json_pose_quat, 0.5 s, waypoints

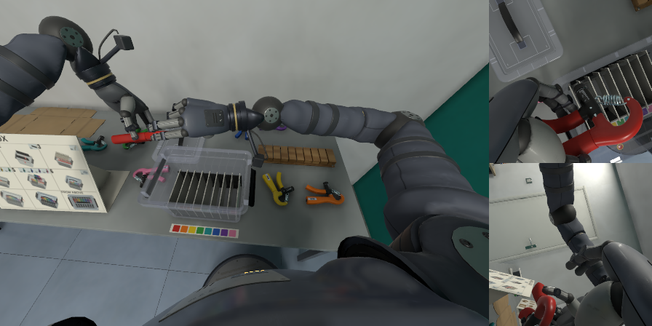R 437 76 354, 48 74 -47, -46 67 58, 75, tips 15 2 124, 24 92 126, 7 92 125, -10 40 66, -21 39 60. L 504 173 306, -75 -10 -65, -65 25 71, 52, tips 14 -12 124, 24 -80 126, 6 -79 125, -10 -43 56, -22 -42 51. Base. Camera 122 -17 622, 57 -14 -81, -24 -97 0
{"right": {"position": [0.437, 0.076, 0.354], "rotation": [0.336, -0.116, 0.850, 0.389], "gripper": 0.075, "thumb": [0.015, 0.002, 0.124], "index": [0.024, 0.092, 0.126], "middle": [0.007, 0.092, 0.125], "ring": [-0.010, 0.040, 0.066], "little": [-0.021, 0.039, 0.060]}, "left": {"position": [0.504, 0.173, 0.306], "rotation": [0.354, 0.574, -0.705, -0.218], "gripper": 0.052, "thumb": [0.014, -0.012, 0.124], "index": [0.024, -0.080, 0.126], "middle": [0.006, -0.079, 0.125], "ring": [-0.010, -0.043, 0.056], "little": [-0.022, -0.042, 0.051]}, "base": [0.000, 0.000, 0.000]}

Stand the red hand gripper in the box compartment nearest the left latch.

{"right": {"position": [0.436, 0.076, 0.354], "thumb": [0.015, 0.002, 0.125], "index": [0.024, 0.091, 0.126], "middle": [0.006, 0.092, 0.125], "ring": [-0.010, 0.041, 0.066], "little": [-0.021, 0.040, 0.059]}, "left": {"position": [0.492, 0.182, 0.311], "rotation": [0.362, 0.552, -0.715, -0.232], "gripper": 0.037, "thumb": [0.016, -0.032, 0.121], "index": [0.023, -0.070, 0.124], "middle": [0.006, -0.070, 0.124], "ring": [-0.010, -0.042, 0.056]}}
